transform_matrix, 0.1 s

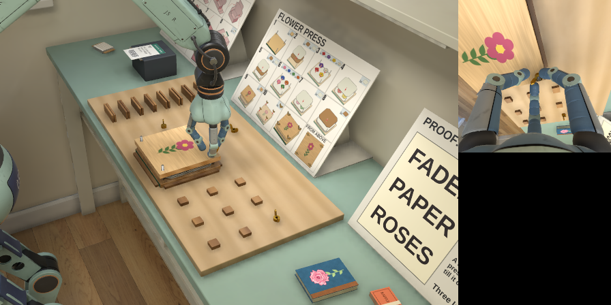R 518 -105 879, 0 1 -100, 77 -64 0, 20, tips 0 -18 147, 15 8 147, -16 9 146. Base. Camera 161 -1090 1632, 31 75 -59, 93 -36 3
matrix: 0.638 0.770 0.000 0.518 0.770 -0.638 0.005 -0.105 0.004 -0.003 -1.000 0.879; gripper: 0.020; thumb: 0.000 -0.018 0.147; index: 0.015 0.008 0.147; middle: -0.016 0.009 0.146
base: 0.000 0.000 0.000

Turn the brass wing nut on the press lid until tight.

matrix: 0.931 0.364 0.003 0.522 0.364 -0.931 0.005 -0.102 0.004 -0.003 -1.000 0.878; gripper: 0.019; thumb: 0.000 -0.018 0.146; index: 0.015 0.012 0.147; middle: -0.014 0.008 0.146
